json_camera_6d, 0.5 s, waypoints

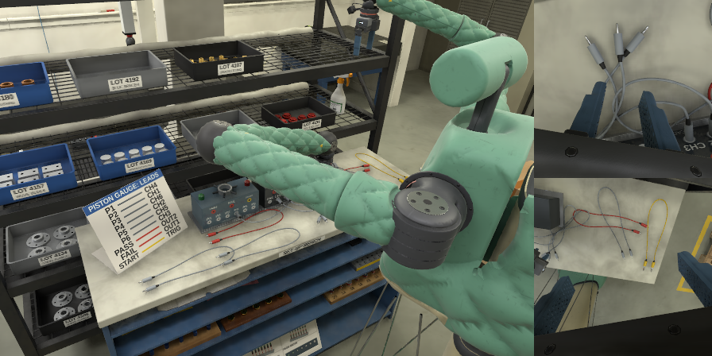R 380 -510 1538, -3 84 55, 60 -42 68, 110. L 206 60 1498, -2 90 45, -99 3 -10, 36. Camera 957, 3 -84 -55
{"right": {"position": [0.380, -0.510, 1.538], "rotation": [-0.802, -0.345, 0.487, 0.597, -0.424, 0.681], "gripper": 0.110}, "left": {"position": [0.206, 0.060, 1.498], "rotation": [0.107, 0.445, -0.889, -0.994, 0.031, -0.104], "gripper": 0.036}}

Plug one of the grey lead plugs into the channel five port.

{"right": {"position": [0.380, -0.509, 1.538], "rotation": [-0.802, -0.344, 0.489, 0.597, -0.423, 0.681], "gripper": 0.110}, "left": {"position": [0.238, 0.084, 1.503], "rotation": [0.680, 0.353, -0.642, -0.733, 0.351, -0.583], "gripper": 0.036}}
